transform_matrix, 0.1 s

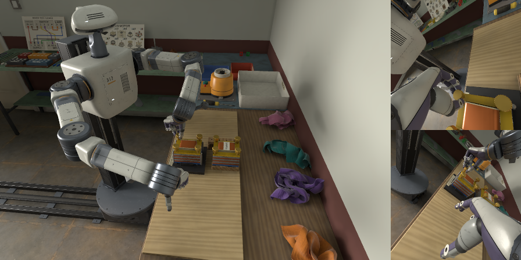R 628 -298 143, 0 1 -100, -41 91 1, 96, tips 15 -10 123, 24 103 125, 6 105 125, -10 40 66, -21 39 60. L 463 -13 135, 1 -2 -100, 87 -50 2, 17, tips 17 -30 124, 24 -62 125, 6 -62 124, -10 -43 56, -22 -42 51. Base. Camera 963 -698 807, -41 68 -61, 86 50 -2
right matrix: -0.914 -0.407 -0.001 0.628 -0.407 0.914 0.005 -0.298 -0.002 0.005 -1.000 0.143; gripper: 0.096; thumb: 0.015 -0.010 0.123; index: 0.024 0.103 0.125; middle: 0.006 0.105 0.125; ring: -0.010 0.040 0.066; little: -0.021 0.039 0.060
left matrix: 0.496 0.868 0.014 0.463 0.869 -0.495 -0.020 -0.013 -0.011 0.022 -1.000 0.135; gripper: 0.017; thumb: 0.017 -0.030 0.124; index: 0.024 -0.062 0.125; middle: 0.006 -0.062 0.124; ring: -0.010 -0.043 0.056; little: -0.022 -0.042 0.051
base: 0.000 0.000 0.000

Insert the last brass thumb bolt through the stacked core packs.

right matrix: -0.914 -0.406 -0.001 0.627 -0.406 0.914 0.006 -0.298 -0.002 0.005 -1.000 0.142; index: 0.024 0.104 0.125; middle: 0.006 0.104 0.125
left matrix: 0.510 0.860 0.019 0.462 0.860 -0.510 -0.010 -0.013 0.001 0.022 -1.000 0.134; gripper: 0.002; thumb: 0.017 -0.056 0.114; index: 0.022 -0.051 0.121; middle: 0.006 -0.051 0.120; little: -0.021 -0.041 0.052
